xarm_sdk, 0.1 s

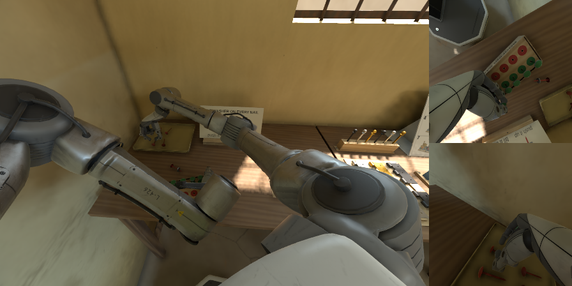R 770 -132 863, -16 11 -98, 56 83 0, 5, tips 17 35 122, 19 66 123, 7 47 80, -11 43 71. L 425 -231 916, 84 -49 -22, 19 -11 98, 2, tips 17 -43 134, 26 -61 135, 6 -60 135, -11 -47 60. Base. Head -34 43. Camera 125 -49 1387, 60 -41 -69, -57 -82 0
right.set_servo_cartesian([770.5, -132.1, 862.9, 179.9, -11.2, 145.9])
right.set_gripper_position(39)
right.move_thumb(17.2, 35.4, 122.4)
right.move_index(18.6, 66.0, 123.3)
right.move_middle(6.6, 46.6, 80.0)
right.move_ring(-10.6, 43.3, 71.1)
left.set_servo_cartesian([424.5, -230.7, 915.8, 102.7, 0.2, 60.0])
left.set_gripper_position(13)
left.move_thumb(17.3, -42.8, 134.0)
left.move_index(25.6, -61.0, 135.5)
left.move_middle(6.0, -60.3, 135.1)
left.move_ring(-10.6, -46.6, 60.5)
base.move(0.0, 0.0, 0.0)
head.move(-34.5, 43.0)

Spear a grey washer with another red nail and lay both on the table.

right.set_servo_cartesian([770.1, -131.9, 850.7, 180.0, -11.2, 145.9])
right.set_gripper_position(36)
right.move_thumb(17.4, 35.3, 122.4)
right.move_index(18.5, 65.6, 123.2)
right.move_middle(6.4, 47.0, 79.7)
right.move_ring(-10.7, 43.2, 70.8)
left.set_servo_cartesian([424.6, -230.8, 915.8, 102.7, 0.2, 60.0])
left.set_gripper_position(0)
left.move_thumb(14.3, -62.8, 126.0)
left.move_index(23.6, -49.3, 130.5)
left.move_middle(5.6, -50.7, 131.1)
